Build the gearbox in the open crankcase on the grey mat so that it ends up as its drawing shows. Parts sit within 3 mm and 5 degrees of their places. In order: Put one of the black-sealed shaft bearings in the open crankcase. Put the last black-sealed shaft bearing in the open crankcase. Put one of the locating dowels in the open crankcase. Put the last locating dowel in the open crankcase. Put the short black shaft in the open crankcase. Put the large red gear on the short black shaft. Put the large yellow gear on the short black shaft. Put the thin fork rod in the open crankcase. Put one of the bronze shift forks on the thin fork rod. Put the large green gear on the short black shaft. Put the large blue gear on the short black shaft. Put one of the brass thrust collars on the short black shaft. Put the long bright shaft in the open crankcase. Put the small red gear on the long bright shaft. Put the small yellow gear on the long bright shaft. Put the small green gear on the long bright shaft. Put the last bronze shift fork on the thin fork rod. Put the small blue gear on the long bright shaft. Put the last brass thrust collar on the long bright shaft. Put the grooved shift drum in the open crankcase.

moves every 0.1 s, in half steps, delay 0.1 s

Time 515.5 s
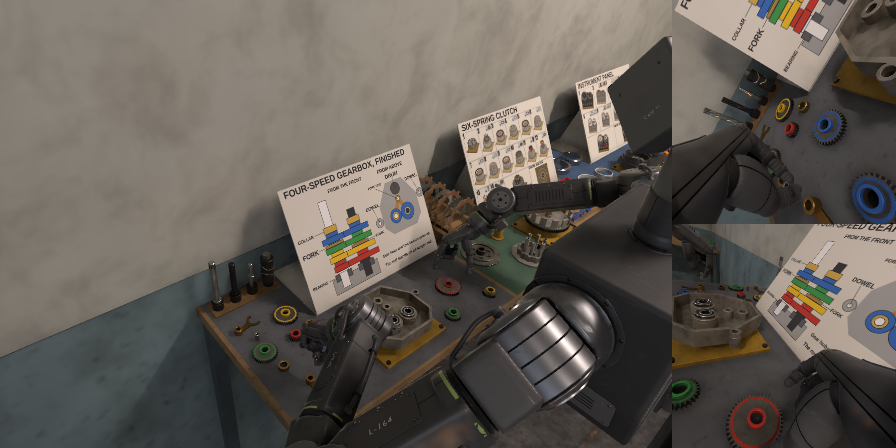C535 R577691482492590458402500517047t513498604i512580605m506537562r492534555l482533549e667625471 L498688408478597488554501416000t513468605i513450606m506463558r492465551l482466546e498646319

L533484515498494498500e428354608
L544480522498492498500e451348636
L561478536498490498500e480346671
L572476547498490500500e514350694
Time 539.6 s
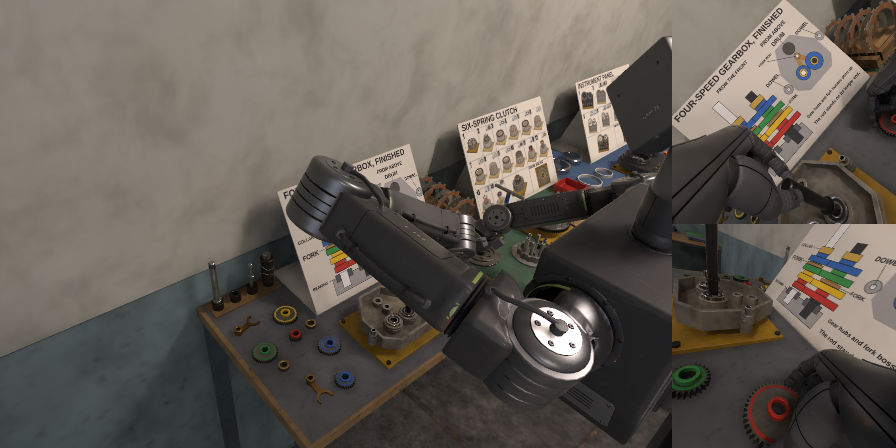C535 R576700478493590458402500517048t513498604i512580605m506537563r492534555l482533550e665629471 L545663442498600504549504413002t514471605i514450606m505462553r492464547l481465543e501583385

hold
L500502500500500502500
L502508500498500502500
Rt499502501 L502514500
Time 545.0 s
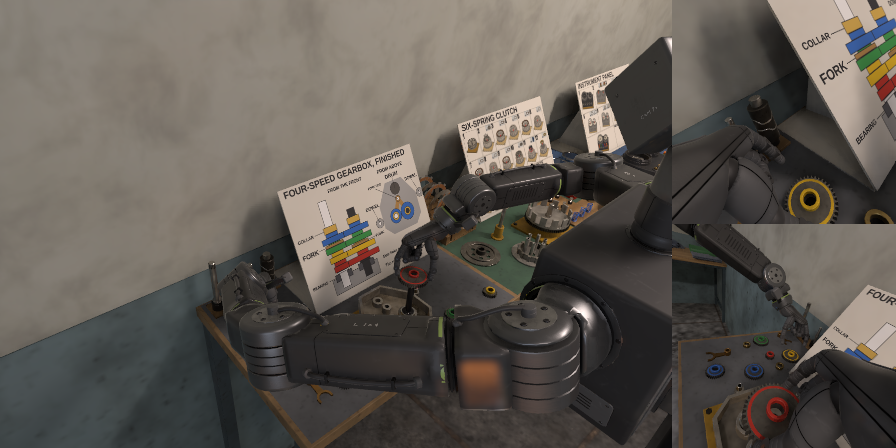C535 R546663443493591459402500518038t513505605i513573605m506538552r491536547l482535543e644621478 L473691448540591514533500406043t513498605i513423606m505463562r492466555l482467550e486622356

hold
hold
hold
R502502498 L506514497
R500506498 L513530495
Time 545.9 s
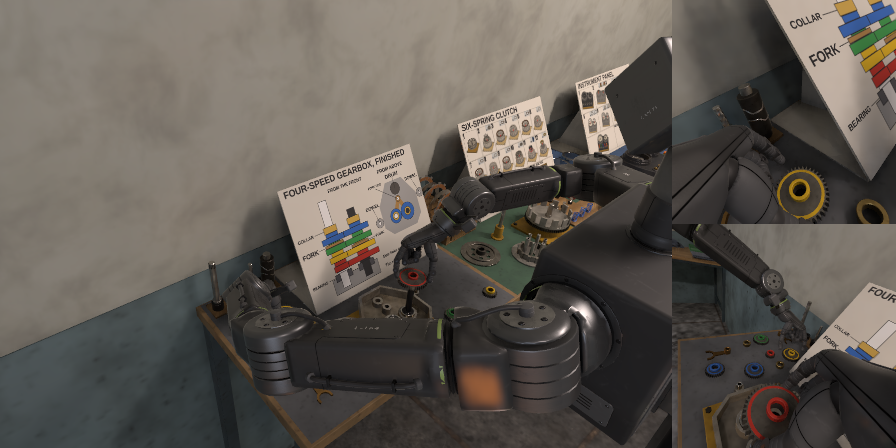C535 R545664443493591459402500518038t513505605i513573605m506538552r491536547l482535543e644622478 L475696448540591514533500406043t513498605i513423606m505463562r492466555l482467550e488625357

R504552498 L508512501
R502568498
R502578498
R502576498 L504500498
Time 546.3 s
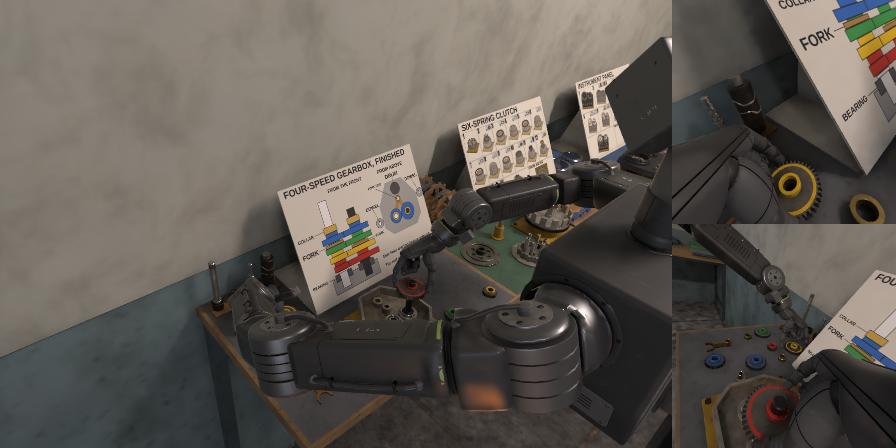C535 R546673443493591459402500518038t513505605i513573605m506538552r491536547l482535543e644626477 L476700448540591514534500406043t513499605i513423606m505463562r492466555l482467550e489627357

R502562498
R502544498
R502522498e494502499
Re494498501
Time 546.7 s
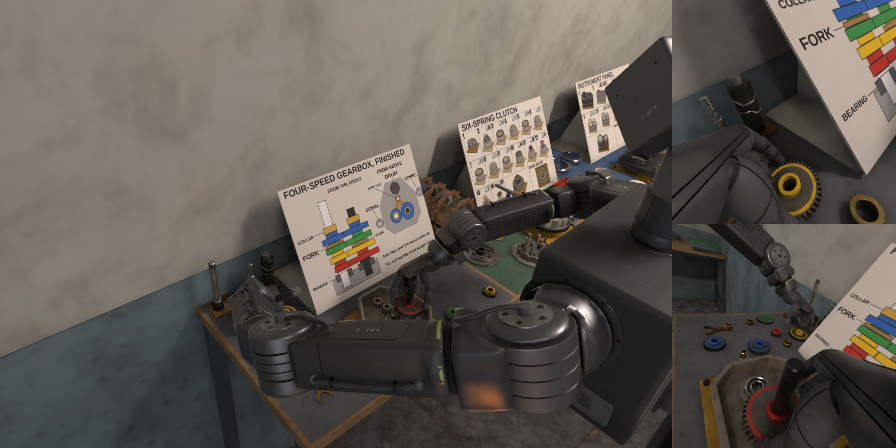C535 R546685443493591458402500518038t513505605i513573605m506538552r491536547l482535543e644631475 L476700448540591514534500406043t513499605i513423606m505463562r492466555l482467550e489627358

Lt500499500
Lt500493500i500506500m500500499r500500499l500500499
Lt500487500i500512500m500500497r500500497l500500498
Rt502512500i500488500 Lt500484500i500515500
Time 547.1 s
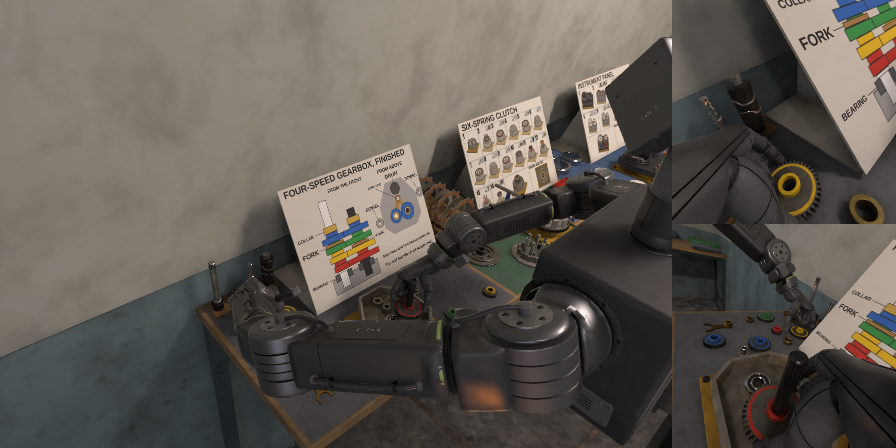C535 R546686443493591459402500518038t513505605i513573605m506538552r491536547l482535543e644631475 L476700448540591514534500406042t513498605i513424606m505463562r492466555l482467550e489627358

Rt501504500i500496500 L502498498500502500500t500485499i500514499m500500497l501500498
Rt500499500i500501500 L502498498500504500500t500486499i501514499m500500497r500500498l501500498
R500496500t500499500 Lr500500498
R500494500t500498500i501502500 Lt500486498i501515498m500500497r500500498l500500498
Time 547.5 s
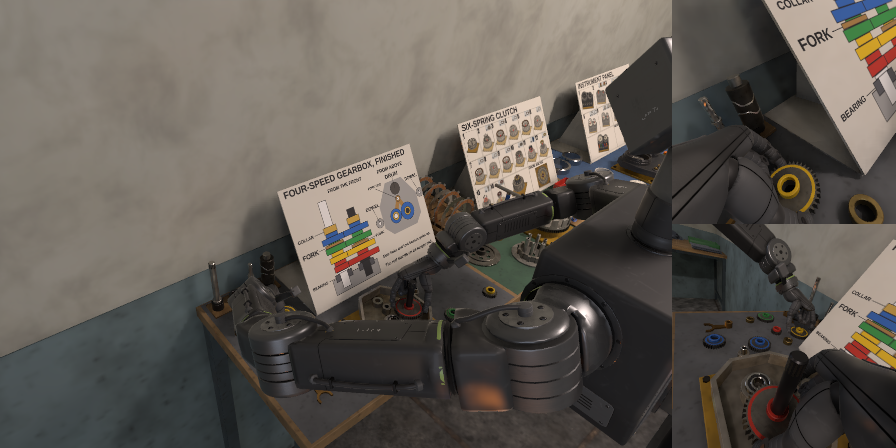C535 R546686443493591459402500518039t514504605i512574605m506538552r491536547l482535543e644631475 L476700448540591514533500406033t513492605i513429606m505463558r492466552l483467547e489628358

R497480510t500498500i500502500 Lr500500498l500500498
R492466523t500495500i500506500m500500502r500499501l500499501
R481452550t499495500m500499505r500498503l500500502 Lm500500498r500500498l500500498
R471446574t499497500r500499505l500499503
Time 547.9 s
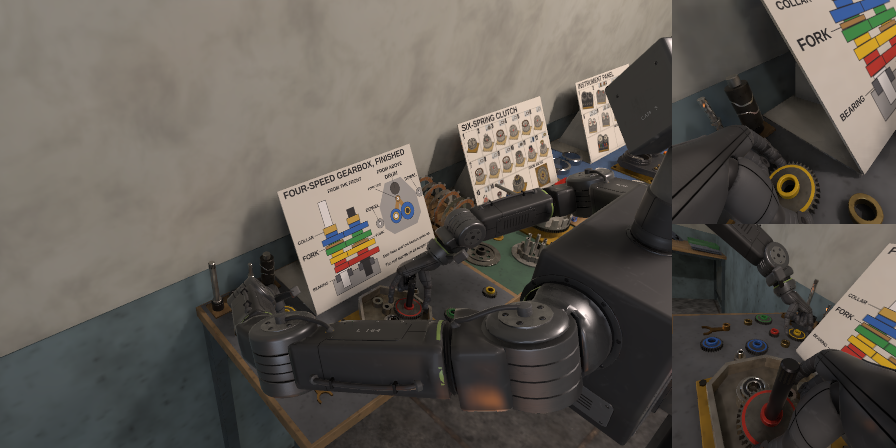C535 R545683445492591459402500518044t514501605i513577605m506538553r491536547l481535543e643630476 L477700448540591513532500405032t513492604i513429605m505463555r492466550l483467545e489628358

R466442589m500500505l501498505
R463442595m500500505r500500502 Li501514499m500499498r499499499l500499499
R463446593r500500502l500500502
R464450589m500499503l500500501
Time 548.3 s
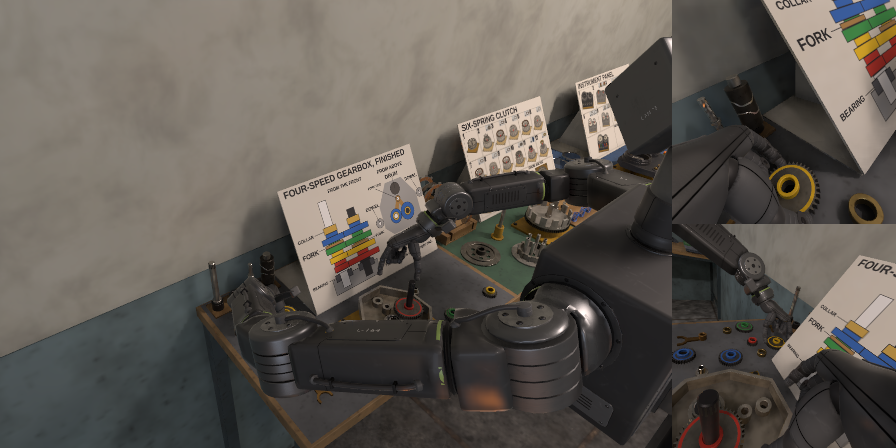C535 R539674459493591458402500518048t513498605i513581605m506537559r491534552l482533548e640624478 L477700448540591513532500405033t513492604i513430605m505463554r492466549l482467544e489628358

R471458572r500500502l500500502
R479468554 L502494498r500499499l500499499
R489482529r500500502 L508476497e492478497
L521452492e481456486
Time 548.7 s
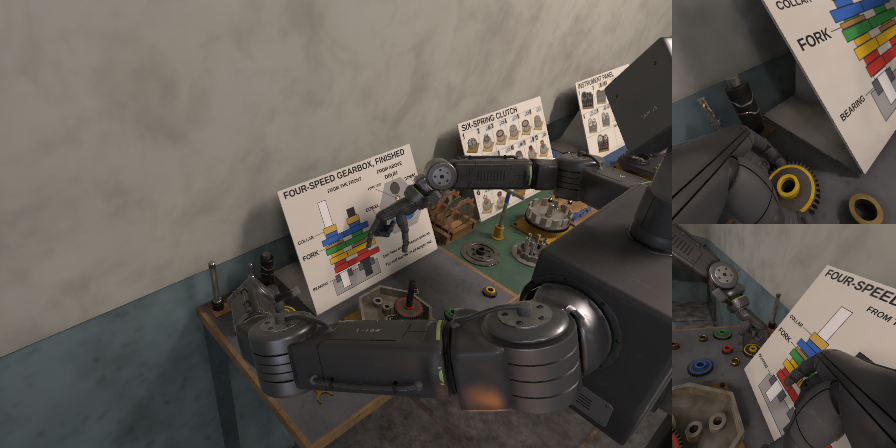C535 R534666472493591458402500517048t513498605i513581605m506536562r491534554l482533550e634622478 L476700448540591513532500405033t513492604i513429605m505462552r491465548l482466543e489628358

R502496502 L544428484e470428473
L567414476e469408467
L583406472e474388473
L589404470e482388476
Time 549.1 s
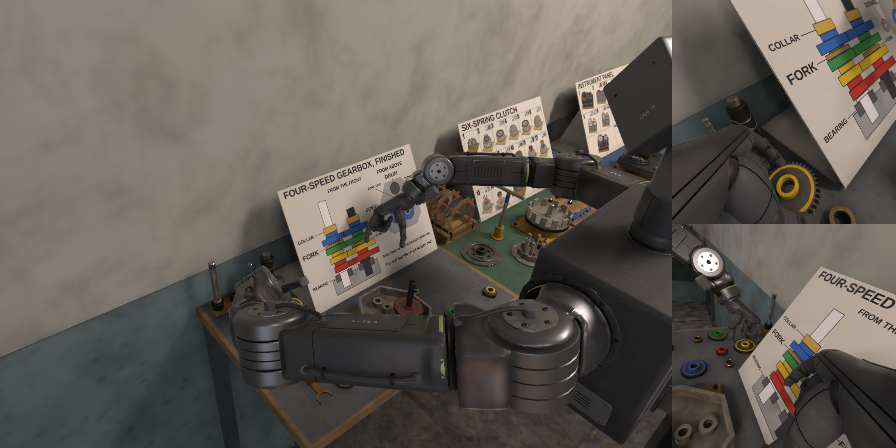C535 R533665474493591458402500518048t513498605i513581605m506536562r491534555l482533550e633621478 L481692447539591514533500405033t512491604i513429605m505462552r491465547l482465542e485616353

Re494496501 L591406468e490402477
L593408469e493438465
L593406471500500498500e494462453
L597410473e496480459
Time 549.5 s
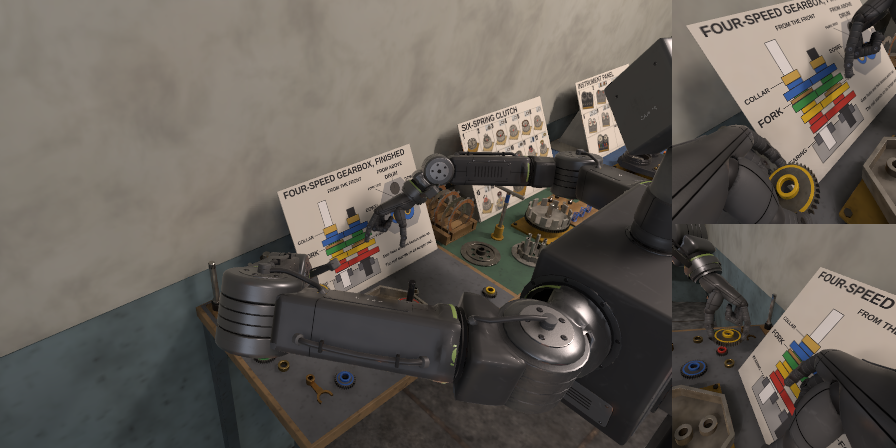C535 R533665474493591458402500518048t513498605i513581605m506536562r491534555l482533550e633621479 L497675442540591514533500405033t512491604i513429605m505462552r491465547l482465542e482598348

L604424480
L614438489500500500500
L623462499
L628482508
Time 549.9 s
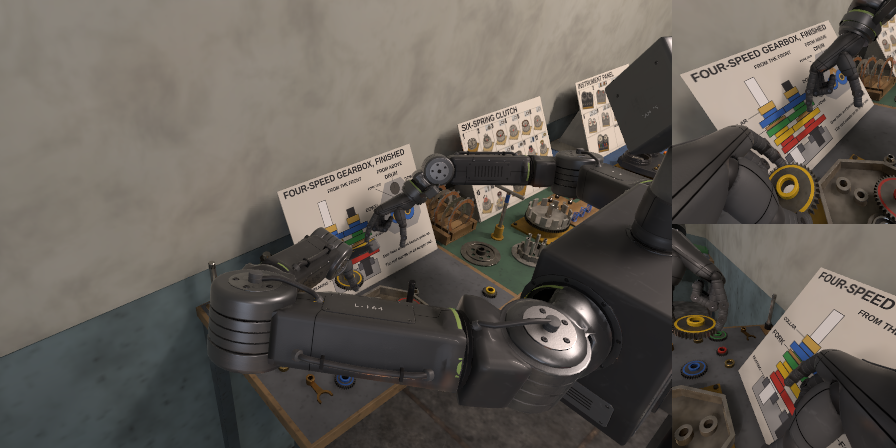C535 R533665474493591459402500518048t513498605i513581605m506536562r491534555l482533550e633620479 L512662438540591514533500406033t512491604i513429605m505462552r491465547l482465542e481596343

L625504514e511532573
Re498500500 L619514519500498498500e516534582
L597516517
L573512513
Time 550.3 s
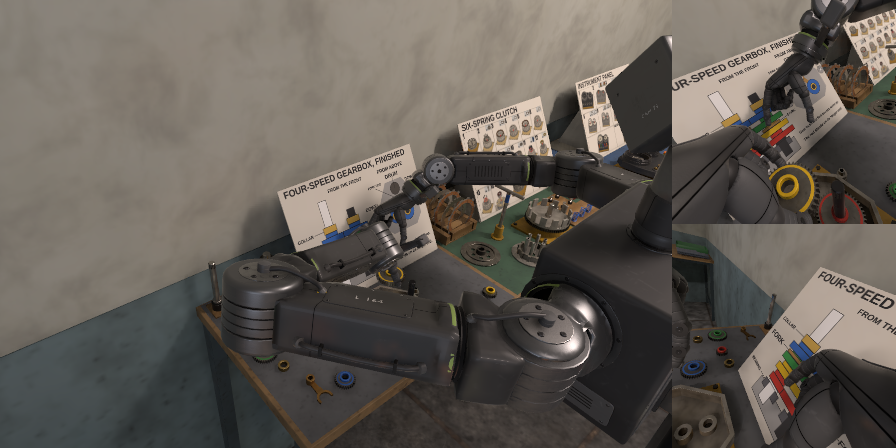C535 R533665474493591459402500518048t513498605i513581605m506536562r491534555l482533550e633620479 L536660440539591514533500406033t512491604i513429605m505462552r491465547l482465542e483600353

L542506506
L520502500
R500498496
hold
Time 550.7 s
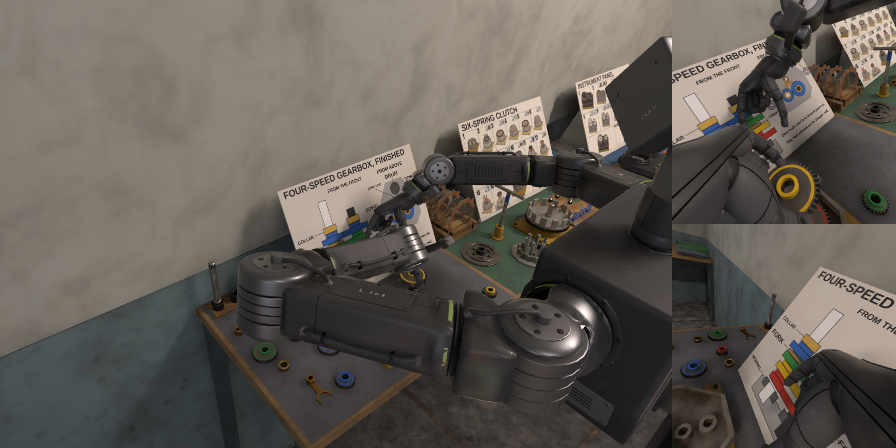C535 R533665475493591459402500518048t513498605i513581605m506536562r491534555l482533550e633620479 L545662442540591514534500406033t512491604i513429605m505462552r491465547l482465542e485604361

Lt502486499r500499500
hold
hold
hold
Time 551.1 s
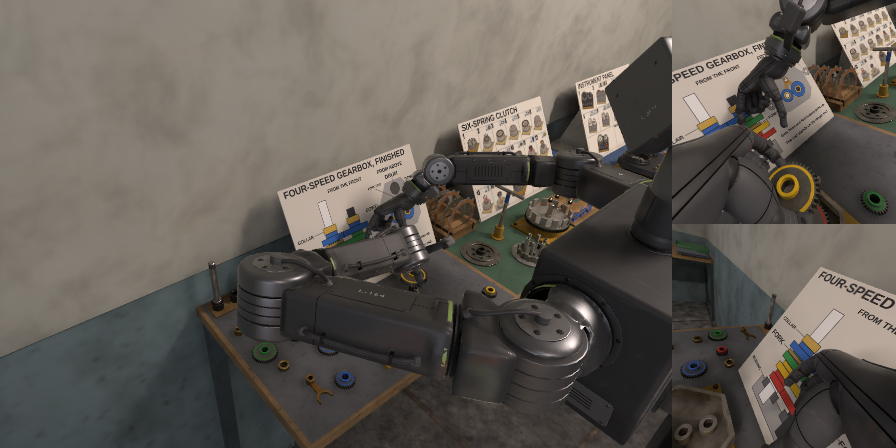C535 R533665474493591459402500518048t513498605i513581605m506536562r491534555l482533550e633620479 L545662442540591514534500406033t513492604i513429605m505462552r492464547l482465542e485604361

L500500498
hold
hold
L500498498
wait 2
L502502498500500504500
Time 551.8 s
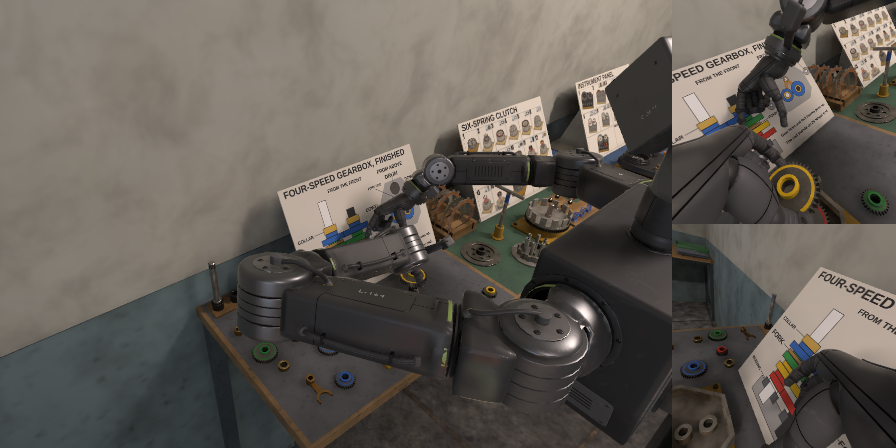C535 R533665474493591459402500518048t513498605i513581605m506536562r491534555l482533550e633620479 L545663442540591514534500406033t513491605i513429605m505462552r492464547l482465542e485604361

L502506498
L504510498500500504500
L502516498
L502528496
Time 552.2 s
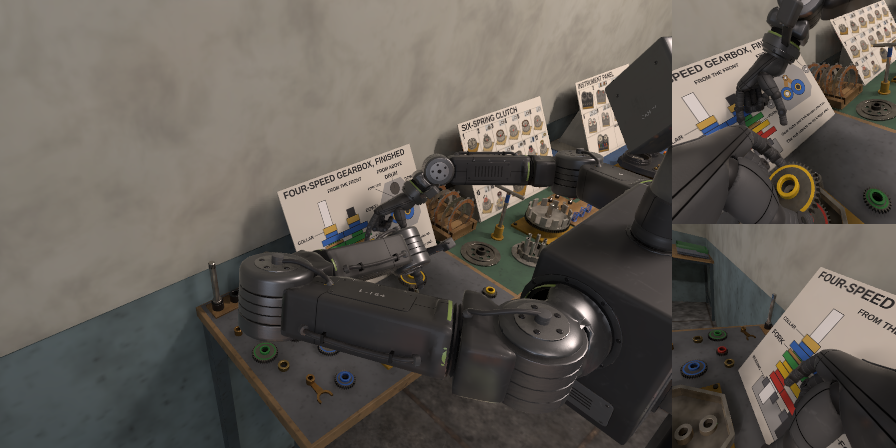C535 R533665474493591459402500518048t513498605i513581605m506536562r491534555l482533550e633620479 L545664442538591514534500406033t513491605i513429605m505462552r492464547l482465542e485605361

L500542496
L500564496e507540507
L500578498
L502572498
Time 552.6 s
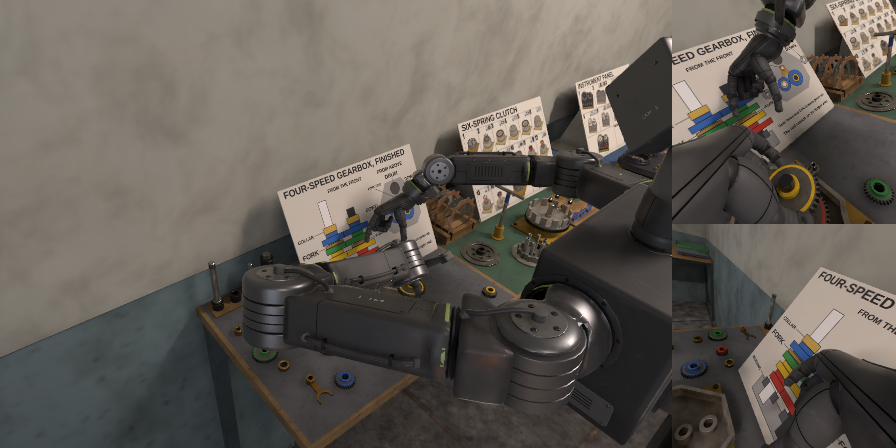C535 R533665474493591459402500518048t513498605i513581605m506536562r491534555l482533550e633620479 L545673442538591514534500406033t513492605i513429605m505462552r492464547l482465542e486610362

L500556498
L500530496
hold
hold
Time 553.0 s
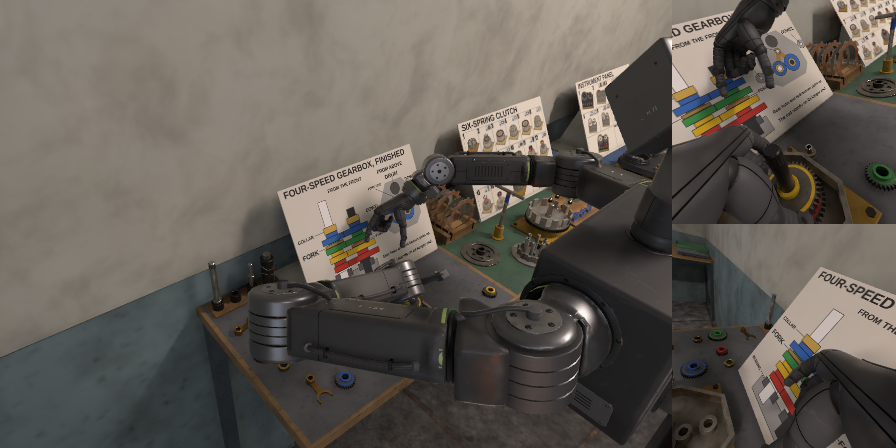C535 R533665474493591459402500518048t513498605i513581605m506536562r491534555l482533550e633620479 L545682442538591514534500406033t513492605i513430605m505462552r492464547l482465542e487617362

hold
Lt500489499i501511499
Lt500496500i500504500
L502496498t500501500i500499500
L498494498t500501500i500499500
L482486496498498502500t500502500i500498500
L458480494498496504500t500502500i500498500
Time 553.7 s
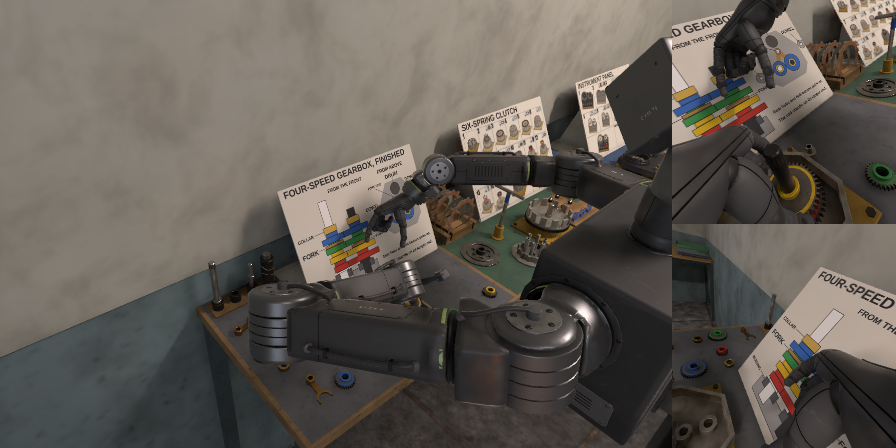C535 R533665474493591459402500518048t513498605i513581605m506536562r491534555l482533550e633620479 L545682442538591514534500406036t513493605i512428605m505462552r492464547l482465542e487617362

L425476491497492508500t500506500i500495500m500500502r500501501l500500501e483460468
L397478488497488510500m500501505r500501504l500501503e478452454
L379480487495486510500t499504500m500502506r500501503l500502505e480448452
L373482488495486510500m500501506r500501505l500501503e484452454
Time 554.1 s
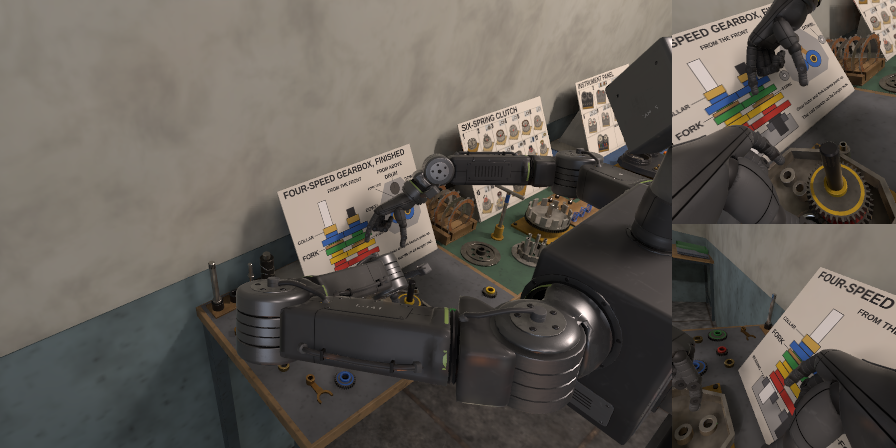C535 R533665474493591459402500518048t513498605i513581605m506536562r491534555l482533550e633620479 L534678441534593514538500407042t513498605i512424605m505463554r492465548l482465543e485612357

L374482496495486512500m500500505r500501504e489460465
L373486506495484512500r500501504l501500501e494466479
L374488518495484512500m500500502r500500502e498468498
L377492529495484512500m500500501r500500502l500500501e502472518
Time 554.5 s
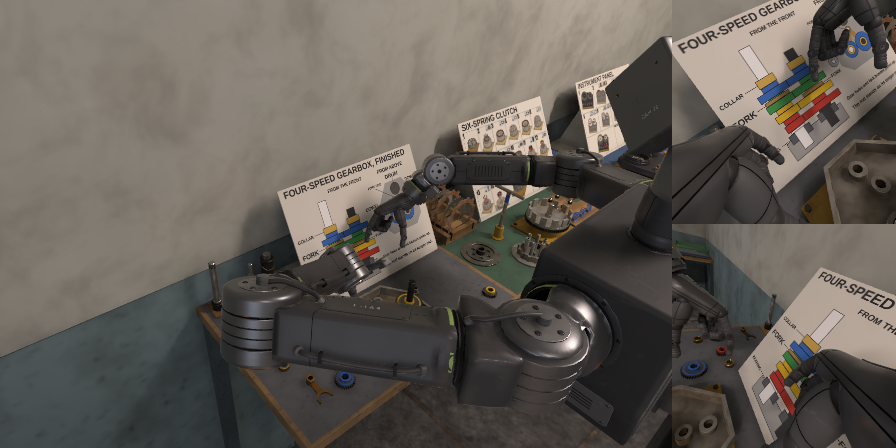C535 R533665474493591459402500518048t513498605i513581605m506536562r491534555l482533550e633620479 L512676440527595514546500411044t512500605i512423605m505464561r492466554l482467547e482604350

Re498500500 L382494539495486512500m500500501l500500501e507476533
L390498542495486512500l500500501e510482543
L408498538495488510500l500500501e510492541
L433498530497490508500l500500501e510494539
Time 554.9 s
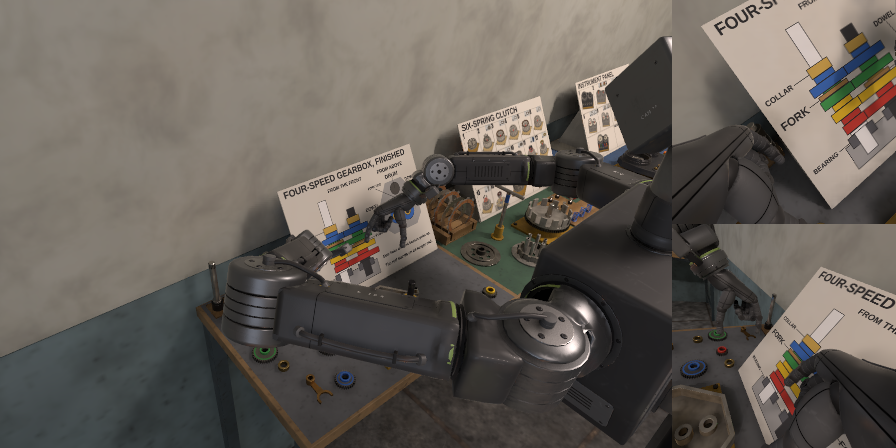C535 R533665474493591459402500518048t513498605i513581605m506536562r491534555l482533550e633620479 L490675446521597513553499415044t512500605i512423605m505464562r492466556l482467548e483600354

L462498517l500500501e508498527
Le504500516
hold
L502498498l501500501
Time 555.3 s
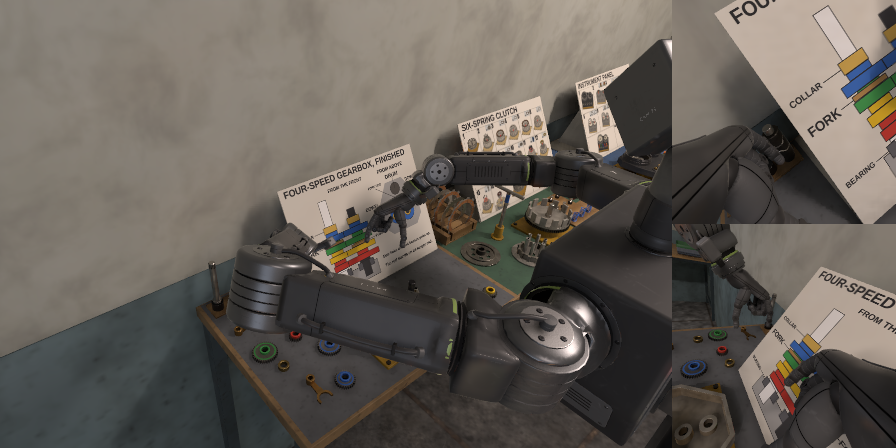C535 R533665474493591459402500518048t513498605i513581605m506536562r491534555l482533550e633620479 L481675451517598512557500418044t512500605i512423605m505464562r492466556l482467549e484599358

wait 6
Li500499500
Lt500502500i502496500m499499510
Lt500506500i505492500m499488529
Lt500509499m499469540
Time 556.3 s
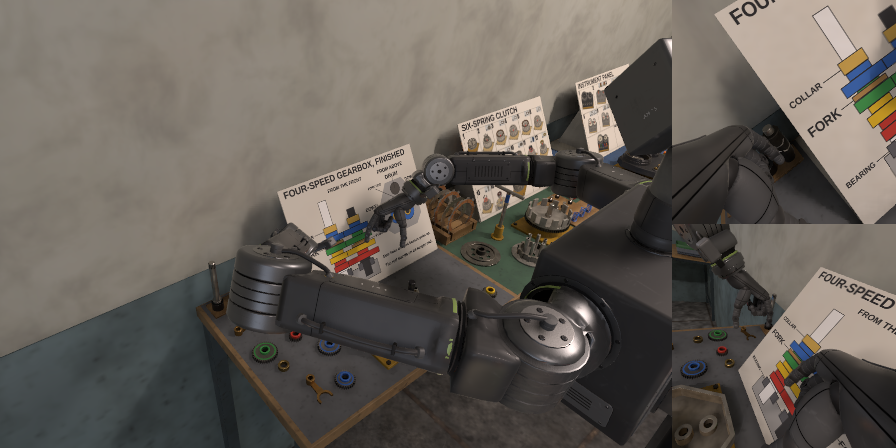C535 R533665474493591459402500518048t513498605i513581605m506536562r491534555l482533550e633620479 L481675451517598512557500418045t512500605i513421605m505464564r492466556l482467550e484599358

Lt500509499i506493499m501451532
Li503496499m501462515
Li502497499m501476502
Lm500489500
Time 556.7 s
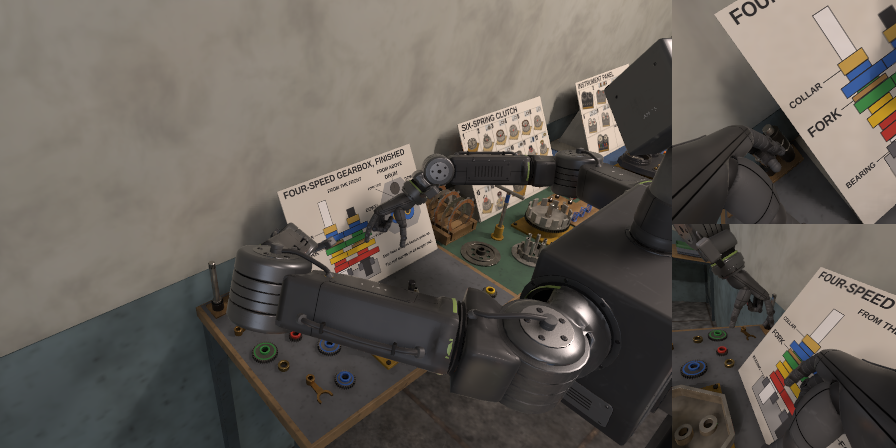C535 R533665474493591459402500518048t513498605i513581605m506536562r491534555l482533550e633620479 L481675451517598512557500418080t512509603i519412605m505421606r492466556l482467550e484599358

Lm500493500
hold
hold
L504476498500498502500t500491502i500504501m500504500
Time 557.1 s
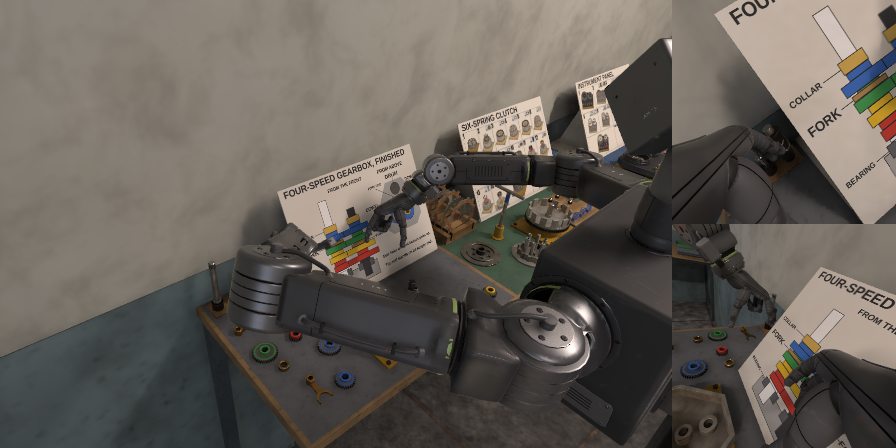C535 R533665474493591459402500518048t513498605i513581605m506536562r491534555l482533550e633620479 L481675451517598512557500418080t512510603i520413605m505410606r492466556l482467550e484599358

L504448498500496504500t500485502i500510501m500510500
L504416498499494506500t500484501i500511500m500512500
L502394498497492506500t500489500m500511500
L502382498497492506500t500491500i501507499m500511500
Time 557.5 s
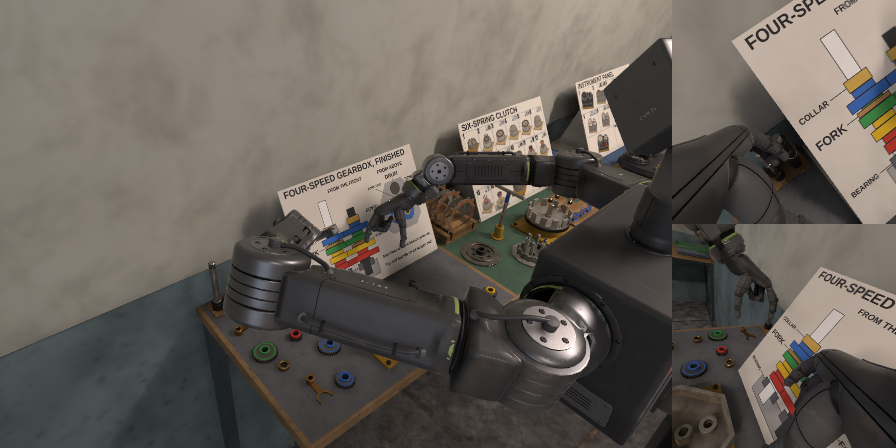C535 R533665474493591459402500518048t513498605i513581605m506536562r491534555l482533550e633620479 L481666451514598512559502419061t512496605i519424606m505421606r492466556l482467550e484595356

L498382500497490508500t500489500i501510500m500512500e509436493
L476400504497490510500t500485500i500512500m500512500
L447432509497486512500t500489500i500512500m500512500
L429486524497486512500t500491500i500512500m500513500
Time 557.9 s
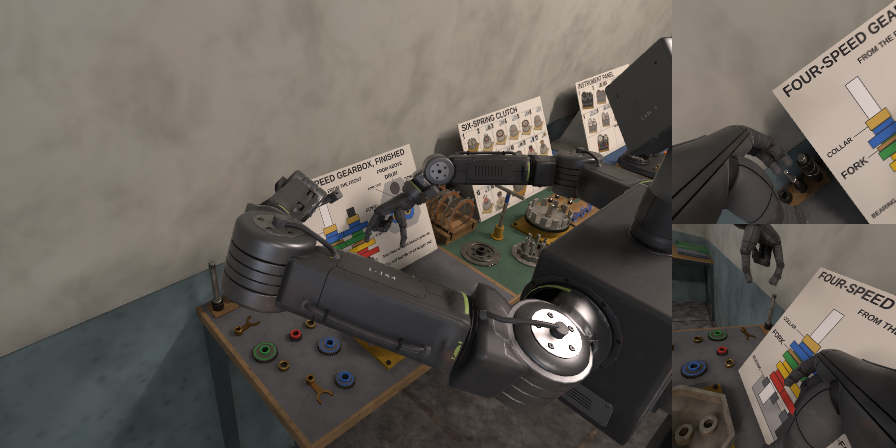C535 R533665474493591459402500518048t513498605i513581605m506536562r491534555l482533550e633620479 L478647451509599512564503423035t512483605i520435606m505434606r492466556l482467550e485585354

L426536535497484512500t500498499i500503499m500503499
L434572544497484514500t501492498i499505499m500504498r500500498l500500499
L441588549497484514500t500500499i500501500m500501500r500500499l500501500
L449592549497486514500t500496499i500504500m500504500e530562587
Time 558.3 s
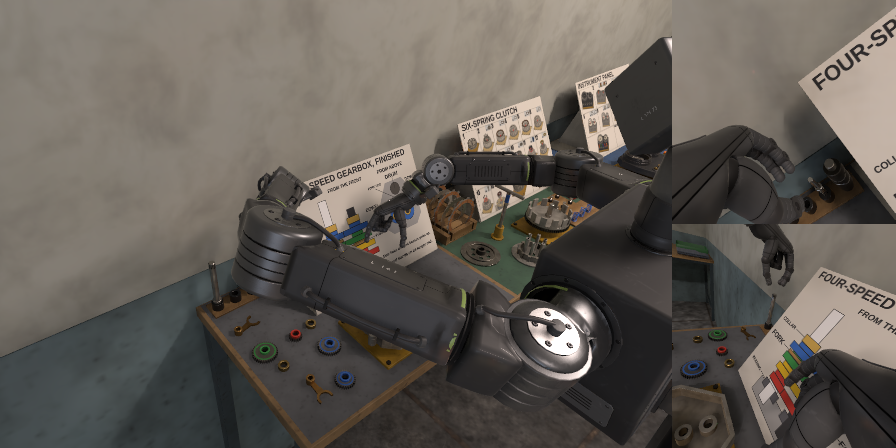C535 R533665474493591459402500518048t513498605i513581605m506536562r491534555l482533550e633620479 L466653457501600509570506429020t513475604i520443605m505442604r492466555l482467550e487587362

L454588546497486514500t501493498i500506499m500506499r500500498l500500498e536566584
L462572537499488512500t500501501i500502500m500501500r500500501l500500501e535560574
L471554525499492510500t500501501m500501500r500500501l500500501
L485532513t500497500i500502500m500502500r500499500l500499500
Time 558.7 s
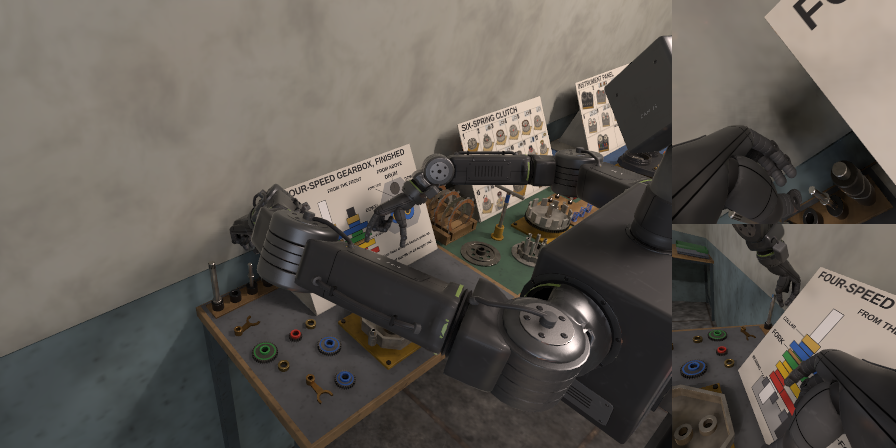C535 R533665474493591459402500518048t513498605i513581605m506536562r491534555l482533550e633620479 L457667465494600507575509435013t513472603i520447605m505446604r492466554l482467549e492598375

Lt500502501i500499501m500500501r500500501l500499500
L500504500i500499500
Ll500501501
hold
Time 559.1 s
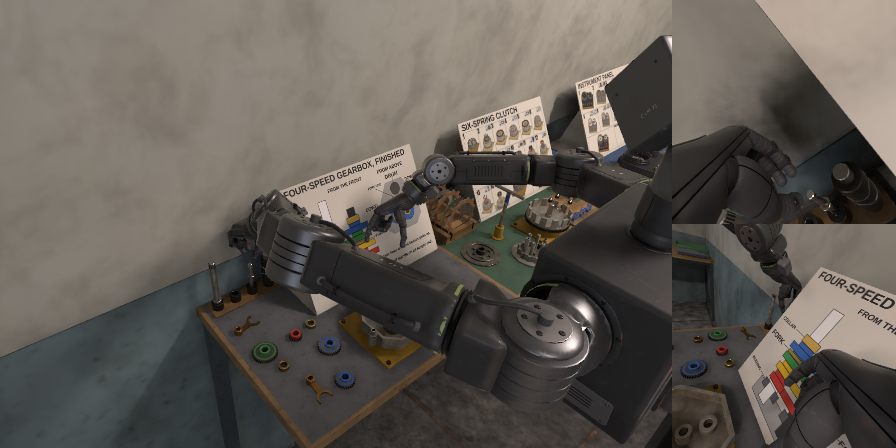C535 R533665474493591459402500518048t513498605i513581605m506536562r491534555l482533550e633620479 L456670466492599507576510435015t513474605i520446605m505446605r492466556l482467550e494601379

L502502498
L502516500
L500532500500498500500
L500544502
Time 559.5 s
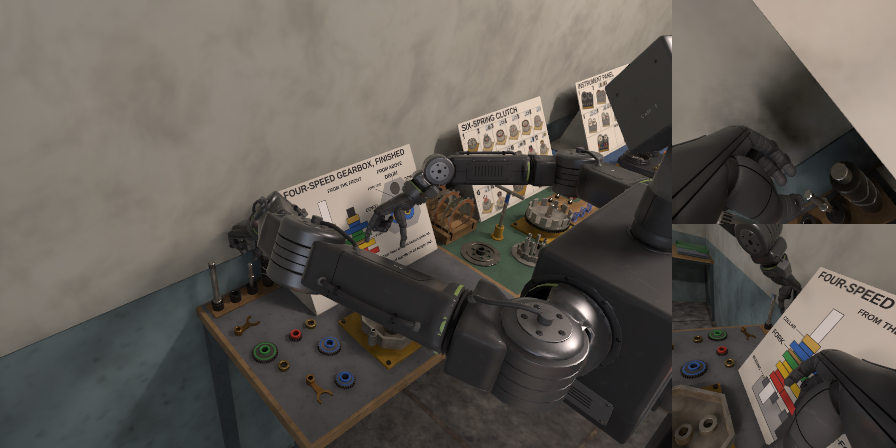C535 R533665474493591459402500518048t513498605i513581605m506536562r491534555l482533550e633620479 L456671467492599507576510435017t513475605i520446605m505446606r492466556l482468550e494602379

L500546502
L500538500
L500528498
L500514498
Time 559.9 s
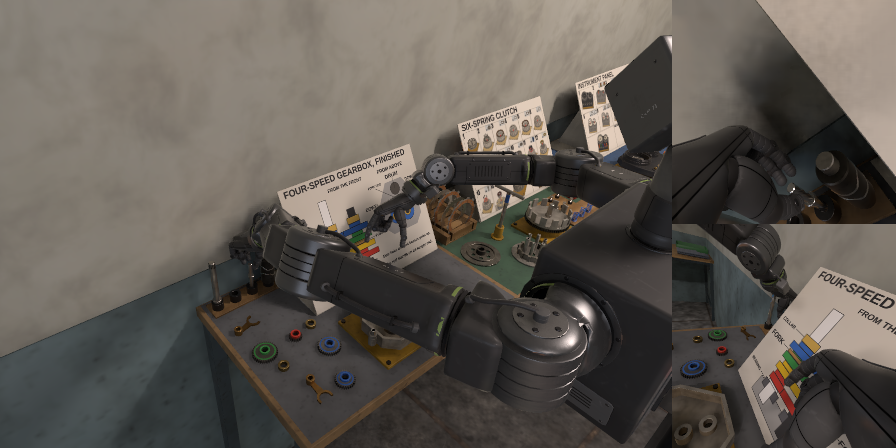C535 R533665474493591459402500518048t513498605i513581605m506536562r491534555l482533550e633620479 L455679468492599506576510436017t513475605i520446605m505446606r492466556l482468550e496608382

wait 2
L502498496
hold
Lt500496500i500502501m500503500
L502498496500502500500t500494500i500504501m500506500
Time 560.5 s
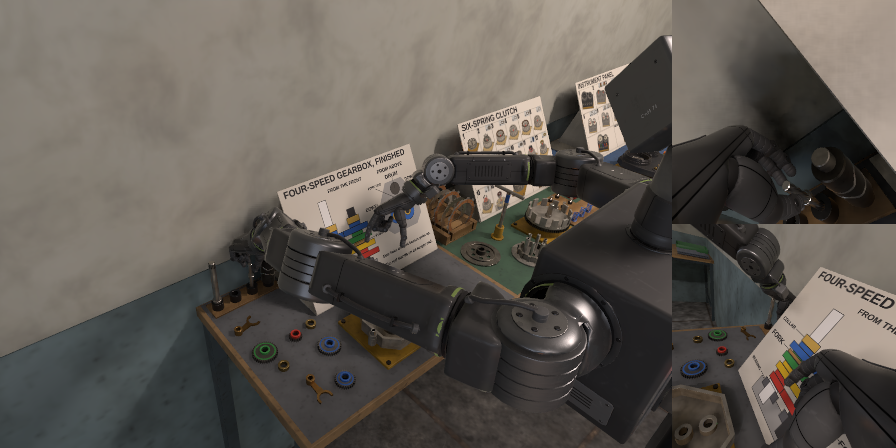C535 R533665474493591459402500518048t513498605i513581605m506536562r491534555l482533550e633620479 L455681468492599507576510436017t513475605i520446605m505446606r492466556l482468550e497610383

L502498496500504500500t500494500i500505500
Lt500494500i500507500m500506500
Lt500494500i500507500m500506500
Lt500499499i500507499m500501499
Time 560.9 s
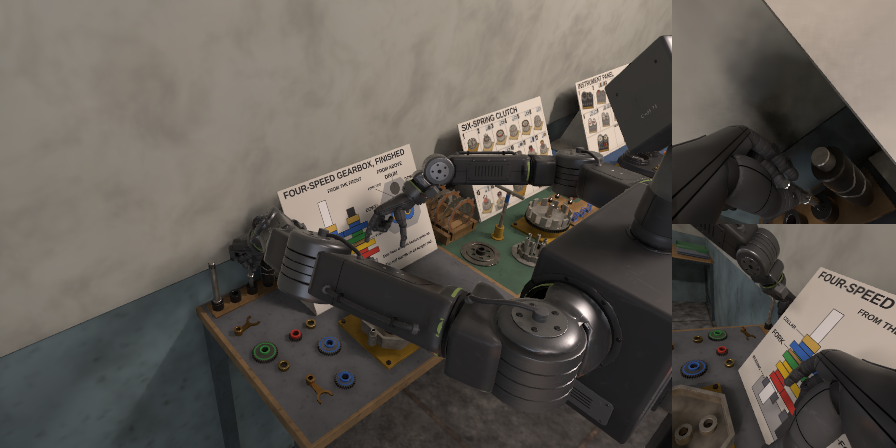C535 R533665474493591459402500518048t513498605i513581605m506536562r491534555l482533550e633620479 L455681468492599507575510435005t513469605i520452606m505452606r492466556l482468550e497610382

Lt500496498i499503498m500502498r500500499
Lt500493497m500503497r500500498l501499498
Li499500499m500503499r500500497l501500498
hold
